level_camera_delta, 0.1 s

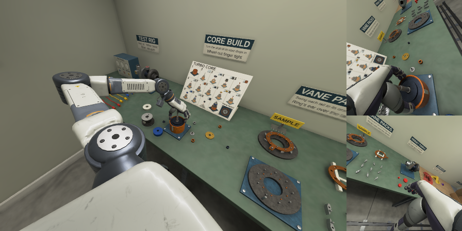R 530 250 -362, 0 100 0, 84 0 55, 96, tips 15 -12 123, 21 106 124, 4 106 125, -13 107 122, -28 104 102. L 27 478 477, -6 100 2, -99 -6 12, 73, tips 15 -3 125, 24 -91 126, 6 -91 125, -10 -41 63, -22 -40 58. Base. Head 57 43. Camera 1425, 0 69 73, 100 0 0

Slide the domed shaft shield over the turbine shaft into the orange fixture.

R500500500 L500500500500500500501t500500500i500500500m500500500r500500503l501501502 B500500500 E499500
